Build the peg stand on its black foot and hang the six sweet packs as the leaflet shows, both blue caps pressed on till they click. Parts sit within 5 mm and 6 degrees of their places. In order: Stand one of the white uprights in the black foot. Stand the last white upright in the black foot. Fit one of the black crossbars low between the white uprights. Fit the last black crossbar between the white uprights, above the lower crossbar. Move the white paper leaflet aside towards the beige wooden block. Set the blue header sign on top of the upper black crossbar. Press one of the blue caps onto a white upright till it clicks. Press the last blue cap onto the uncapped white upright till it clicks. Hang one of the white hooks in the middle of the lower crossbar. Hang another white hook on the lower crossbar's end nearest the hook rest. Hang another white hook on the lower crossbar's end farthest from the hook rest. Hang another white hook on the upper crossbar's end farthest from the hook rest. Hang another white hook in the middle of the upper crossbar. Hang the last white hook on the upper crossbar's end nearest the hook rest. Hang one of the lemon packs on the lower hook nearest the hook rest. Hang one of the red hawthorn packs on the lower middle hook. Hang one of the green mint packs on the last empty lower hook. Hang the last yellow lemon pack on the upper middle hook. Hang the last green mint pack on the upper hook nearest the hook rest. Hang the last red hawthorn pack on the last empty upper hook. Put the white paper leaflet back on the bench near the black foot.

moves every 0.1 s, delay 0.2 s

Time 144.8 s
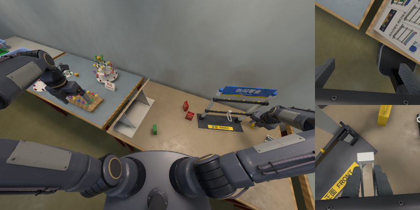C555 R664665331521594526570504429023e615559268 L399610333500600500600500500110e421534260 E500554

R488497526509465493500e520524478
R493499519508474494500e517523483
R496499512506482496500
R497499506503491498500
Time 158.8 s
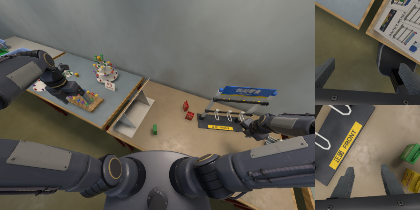C555 R634658311520596520553507415045e594540261 L399610333500600500600500500110e421534260 E500554

R533520451495537497500e519513512
R534526455495538495500e524519517
R535529458496538494500e528525524
R536532463497537493500
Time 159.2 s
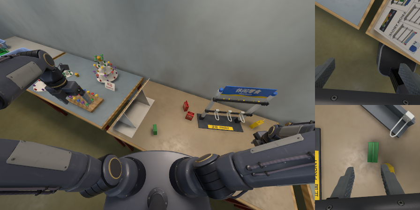C555 R649665287526596499495500400045e598543264 L399610333500600500600500500110e421534260 E500554

R536534467497535492500
R529530474498528492500
R519520484498518494500
R510510491499510496500
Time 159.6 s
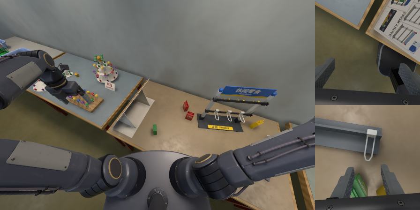C555 R663678271528593479444498417045e610555275 L399610333500600500600500500110e421534260 E500554

hold
hold
hold
R501506498
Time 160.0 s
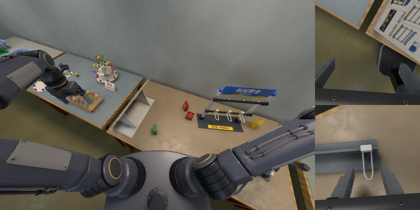C555 R669684266529591472431500428045e614562280 L399610333500600500600500500110e421534259 E500554

R504514496500500500495
R506521493
R507525492501500500495
R507526491
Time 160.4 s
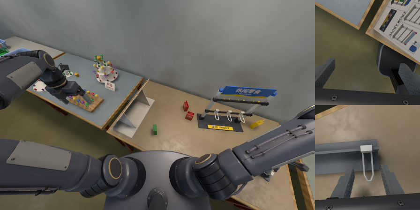C555 R670686266530591472431500428045e615564281 L399610333500600500600500500110e421534260 E500554

R507524492
R506517494500500500494
R504510496
R501504497
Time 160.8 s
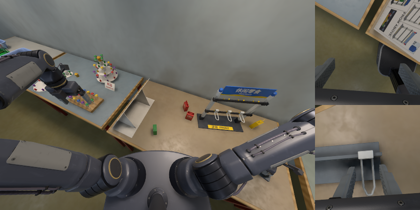C555 R673697263529592472431501428040e621573282 L399610333500600500600500500110e421534260 E500554

hold
R499499499
R499499500500500500495
hold
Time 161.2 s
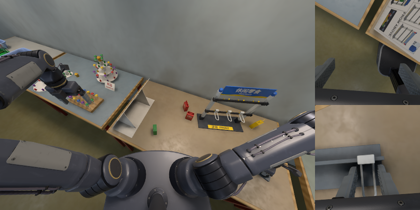C555 R674700262529591472431500428034e623576282 L399610333500600500600500500110e421534260 E500554

R500499499500500500495
hold
R500499499500500500495
hold
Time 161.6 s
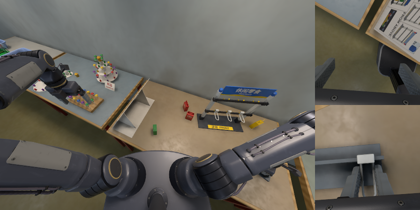C555 R674700262529591472431500428024e623576282 L399610333500600500600500500110e421534260 E500554

R499499499500500500495
R499500499500500500504
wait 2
R499495499
R499489500
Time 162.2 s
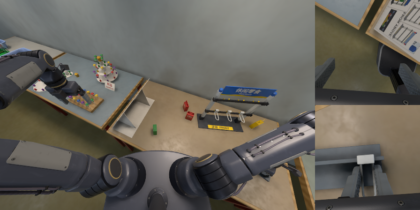C555 R674700262529591472430500428023e623576282 L399610333500600500600500500110e421534260 E500554

R498480502500499500500
R495472505500496501500e489475487
R487463516501489503500
R479457525501483505500
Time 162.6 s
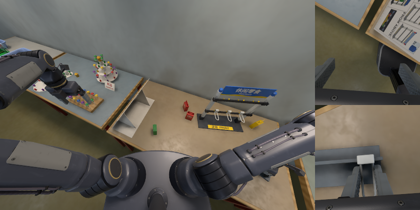C555 R673695263529592472431500427023e621573281 L399610333500600500600500500110e421534260 E500554

R472455533501478507500
R470455537501476507500
R469455539501474507500
R469456540501472507500
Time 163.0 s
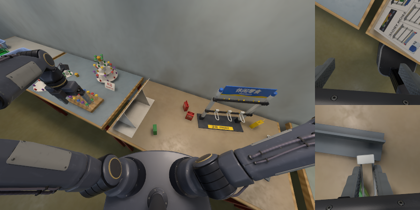C555 R666679272529594479448497414023e612557274 L399610333500600500600500500110e421534259 E500554

R469458540501471506500
R469459541502469506500
R469462542502467505500
R470463543503465504500
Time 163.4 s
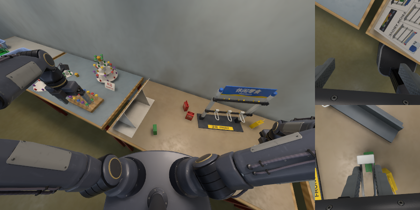C555 R652659290526596493491495401023e599544265 L399610333500600500600500500110e421534260 E500554

R470466544504465503500
R470467544504464502500
R469469546504462501500
R468471547505461500500
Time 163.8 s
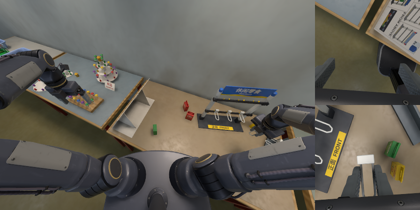C555 R640644308521597508539499408023e589537259 L399610333500600500600500500110e421534260 E500554

R468474549505462499500
R467477550506463498500
R465482552506463496500
R465485551507465495500
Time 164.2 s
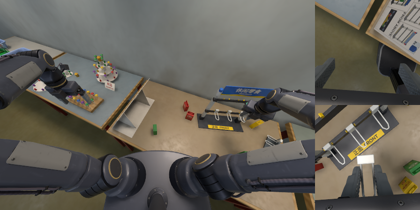C555 R626633329513596524582503442023e585535257 L399610333500600500600500500110e421534260 E500554

R471489543506471496500
R480493529505480497500
R490496514503490498500
hold
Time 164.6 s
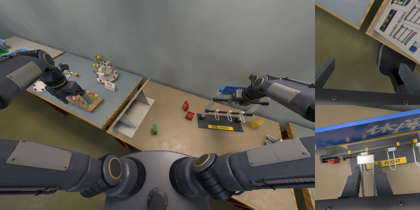C555 R613627348505593535599501484023e588537260 L399610333500600500600500500110e421534259 E500554

R500499499
hold
hold
R500499499
R500500499
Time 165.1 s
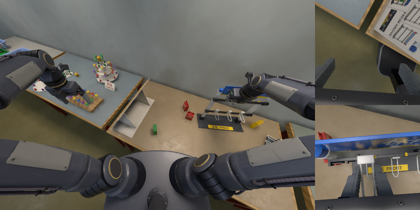C555 R612627350504593537599500489023e589537262 L399610333500600500600500500110e421534259 E500554

R500502500
R500505501
R500508501
R500510501
R500510500
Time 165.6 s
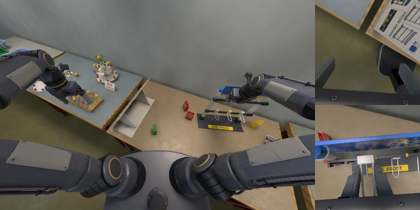C555 R612628351504593537599500489023e589538262 L399610333500600500600500500110e421534259 E500554

R500509499e507504502
R500509498
R501509498
R500508499
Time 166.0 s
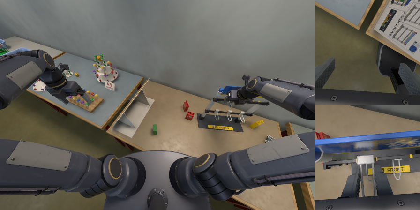C555 R612632351504593537599500489023e591539264 L399610333500600500600500500110e421534259 E500554

R500506498
hold
R500500499
hold
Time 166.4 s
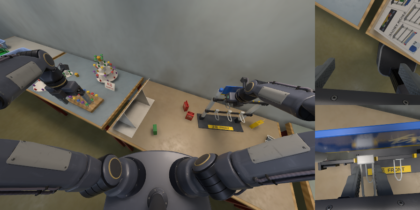C555 R612636351504593537599500489023e593540265 L399610333500600500600500500110e421534259 E500554

hold
R500499499500500500519
hold
hold
hold
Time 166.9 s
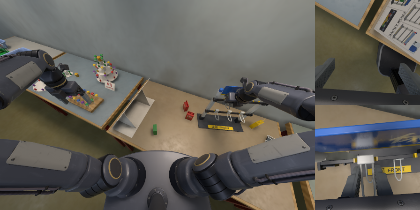C555 R612636351504593537599500489023e593540265 L399610333500600500600500500110e421534259 E500554

hold
hold
R500497497
R499492496
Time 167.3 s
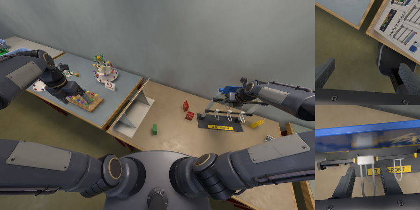C555 R612636351504593537599500489042e593540265 L399610333500600500600500500110e421534259 E500554

R499484492
R499476487
R499476477
R499482464
